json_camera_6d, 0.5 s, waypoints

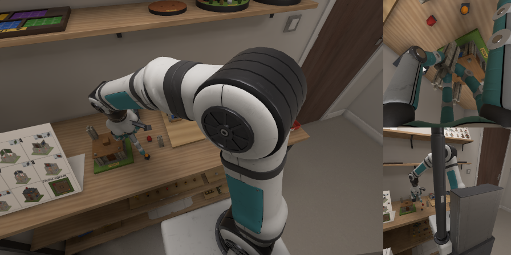R -252 19 704, -9 40 91, -94 26 -20, 21, tips 0 -20 146, 100 -33 140, 10 14 146, -10 14 146, -90 -29 145. Base. Head -18 49. Camera 716, 0 -65 -76
{"arm": {"position": [-0.252, 0.019, 0.704], "rotation": [0.318, 0.880, -0.352, -0.944, 0.259, -0.205], "gripper": 0.021, "thumb": [0.000, -0.020, 0.146], "index": [0.100, -0.033, 0.140], "middle": [0.010, 0.014, 0.146], "ring": [-0.010, 0.014, 0.146], "little": [-0.090, -0.029, 0.145]}, "base": [0.000, 0.000, 0.000], "head": [-0.309, 0.862]}

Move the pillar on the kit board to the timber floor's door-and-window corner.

{"arm": {"position": [-0.313, 0.046, 0.696], "rotation": [0.318, 0.880, -0.353, -0.943, 0.255, -0.212], "gripper": 0.006, "thumb": [0.000, -0.009, 0.140], "index": [0.099, -0.032, 0.141], "middle": [0.008, 0.006, 0.143], "ring": [-0.008, 0.005, 0.142], "little": [-0.090, -0.029, 0.145]}, "base": [0.000, 0.000, 0.000], "head": [-0.306, 0.861]}
